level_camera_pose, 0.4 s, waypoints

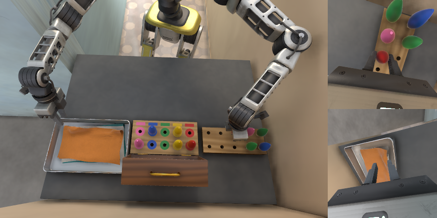R -389 672 222, -1 95 -32, 2 32 95, 28. L 321 713 186, 31 95 0, 0 0 -100, 33. Base. Camera 1561, 2 93 37, 100 -2 0
R403668305499595468502532595028 L580678296531595500500500400033 B500500500

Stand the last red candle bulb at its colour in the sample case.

L580673296531595500500500400031
